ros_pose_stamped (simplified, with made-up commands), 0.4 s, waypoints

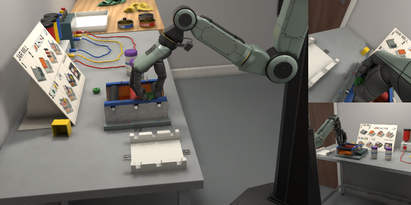R 444 -328 115, 0 0 -100, 81 -58 0, 19, tips 19 38 148, 28 76 149, 5 76 149, -16 74 145. Base. Camera 1210 491 646, -62 -65 -45, -70 71 -5
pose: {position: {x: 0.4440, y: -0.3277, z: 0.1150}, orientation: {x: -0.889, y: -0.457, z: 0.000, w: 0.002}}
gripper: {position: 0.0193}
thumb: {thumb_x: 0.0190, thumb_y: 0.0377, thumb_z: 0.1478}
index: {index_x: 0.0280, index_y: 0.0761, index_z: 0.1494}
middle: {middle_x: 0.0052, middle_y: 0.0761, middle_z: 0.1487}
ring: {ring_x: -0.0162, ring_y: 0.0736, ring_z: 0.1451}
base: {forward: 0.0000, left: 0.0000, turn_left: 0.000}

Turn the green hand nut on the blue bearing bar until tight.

pose: {position: {x: 0.4453, y: -0.3294, z: 0.1158}, orientation: {x: -0.953, y: -0.304, z: 0.000, w: 0.000}}
gripper: {position: 0.0047}
thumb: {thumb_x: 0.0237, thumb_y: 0.0737, thumb_z: 0.1326}
index: {index_x: 0.0266, index_y: 0.0556, index_z: 0.1421}
middle: {middle_x: 0.0058, middle_y: 0.0663, middle_z: 0.1453}
ring: {ring_x: -0.0163, ring_y: 0.0735, ring_z: 0.1451}
